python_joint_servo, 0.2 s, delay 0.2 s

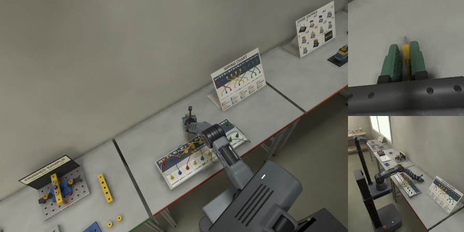R joints 5 71 71 -137 24 -30, 748 -111 23, 78 -35 -53, -41 -91 0, 17. Torso joints 581. Base. Camera -36 319 1287, 55 -22 -81, -54 -83 -13
arm.servo_j([0.084, 1.240, 1.234, -2.398, 0.427, -0.520])
arm.gripper.move(0.017)
torso.move(0.581)
base.move(0.000, 0.000, 0.000)

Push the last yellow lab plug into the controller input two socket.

arm.servo_j([0.084, 1.246, 1.224, -2.389, 0.426, -0.529])
arm.gripper.move(0.000)
